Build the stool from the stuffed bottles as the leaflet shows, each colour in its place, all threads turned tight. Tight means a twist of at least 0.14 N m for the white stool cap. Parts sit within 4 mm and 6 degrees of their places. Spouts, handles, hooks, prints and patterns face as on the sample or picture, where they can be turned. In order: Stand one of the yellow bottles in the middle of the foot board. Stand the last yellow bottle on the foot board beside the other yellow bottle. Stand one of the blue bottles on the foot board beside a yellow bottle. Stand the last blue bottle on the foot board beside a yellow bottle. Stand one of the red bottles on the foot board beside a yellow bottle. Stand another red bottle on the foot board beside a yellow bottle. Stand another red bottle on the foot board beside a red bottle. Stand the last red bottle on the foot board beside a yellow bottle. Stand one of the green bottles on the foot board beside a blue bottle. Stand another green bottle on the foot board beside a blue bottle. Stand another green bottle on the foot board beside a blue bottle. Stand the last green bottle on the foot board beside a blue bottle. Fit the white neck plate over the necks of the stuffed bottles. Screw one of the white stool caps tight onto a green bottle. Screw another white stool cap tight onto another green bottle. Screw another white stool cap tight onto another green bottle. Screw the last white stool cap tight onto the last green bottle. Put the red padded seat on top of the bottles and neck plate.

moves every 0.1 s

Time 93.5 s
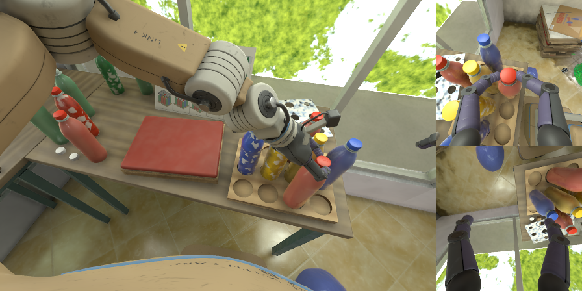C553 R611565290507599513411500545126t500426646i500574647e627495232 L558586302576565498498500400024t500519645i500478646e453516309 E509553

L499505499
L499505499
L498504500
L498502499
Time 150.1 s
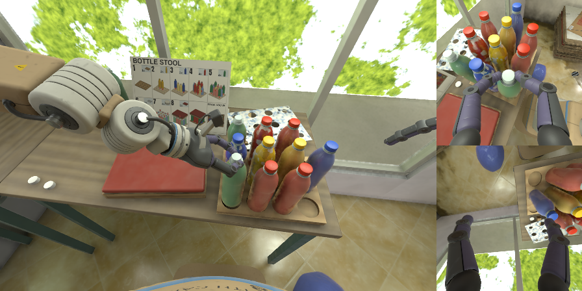C550 R604566302505599514406500534126t500426646i500574647e626496246 L510585312572565524531500405019t500517646i500481646e407522302 E502549

L499500499
L499502498
L498504498
L498505498
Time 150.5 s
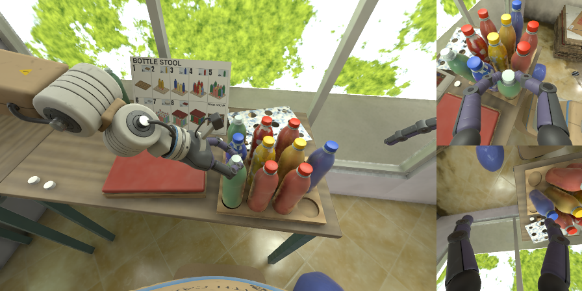C550 R604566302505599514406500535126t500426646i500574647e626496246 L510586312572565524531500405019t500517646i500481646e407523302 E502549

L499505499
L499505499
L499505499
L499504499
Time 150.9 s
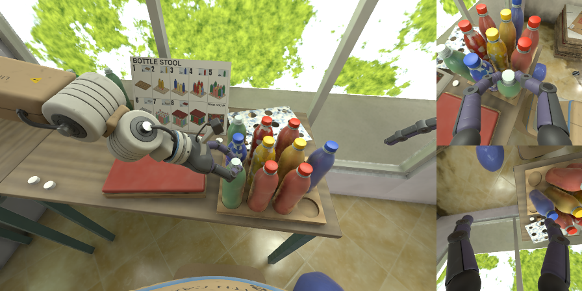C550 R604566302505599514406500535126t500426646i500574647e626496246 L510589312572565524531500405019t500517646i500481646e407526303 E502549

L499502499
hold
hold
L499500499t500493498i500510497
Lt500498499i500504499
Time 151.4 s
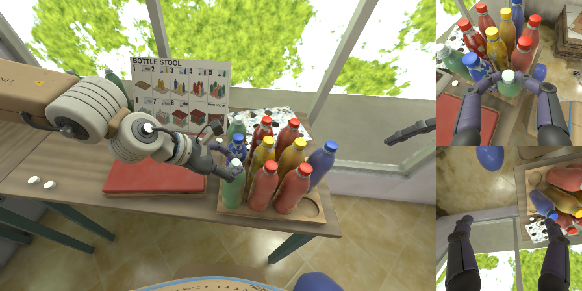C550 R604566302505599514406500535126t500426646i500574647e626496246 L510590312573564524531500405019t500517646i500481646e407527303 E502549

Lt500501500i500499500
L498499498t500503500i500497500
Lt500505500i500495500
L499499499t500508500i500493500
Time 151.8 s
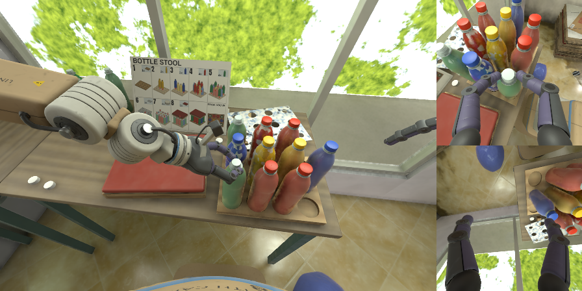C550 R604566302505599514406500535126t500426646i500574647e626496246 L510590312572565524531500405028t500522646i500477646e407527303 E502549

Lt500506500i500496500
Li500499500
L499498499
L498493498
